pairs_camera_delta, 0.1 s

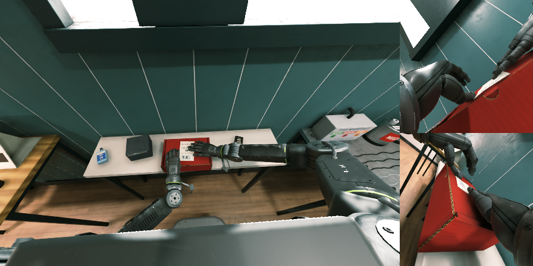R 11 125 722, -36 44 83, -86 -50 -11, 23, tips 46 87 63, 26 119 83, 12 126 87, -11 120 84, -33 103 72. L -109 106 656, -6 -40 92, 4 92 40, 23, tips 13 -21 104, 17 -58 105, 3 -57 105, -10 -58 102, -23 -60 92. Base. Head -4 53. Camera 1492, 0 -60 -80

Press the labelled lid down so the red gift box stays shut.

R: position x=+4 y=-34 z=+21 rotation rx=-0.8 ry=+0.9 rz=-2.2 grip=-4 thumb thumb_x=+0 thumb_y=+0 thumb_z=+0 index index_x=-3 index_y=-2 index_z=+0 middle middle_x=-6 middle_y=-6 middle_z=+6 ring ring_x=-2 ring_y=-1 ring_z=+1 little little_x=+0 little_y=+0 little_z=+0 | L: position x=-1 y=-2 z=-3 rotation rx=-0.1 ry=+0.0 rz=+0.0 grip=+1 thumb thumb_x=+0 thumb_y=+1 thumb_z=+0 index index_x=+0 index_y=+0 index_z=+0 middle middle_x=+0 middle_y=+0 middle_z=+0 ring ring_x=+0 ring_y=+0 ring_z=+0 little little_x=+0 little_y=+0 little_z=+0 | base forward=+0 left=+0 turn_left=+0.0 | head pan=-0.1 tilt=-0.1
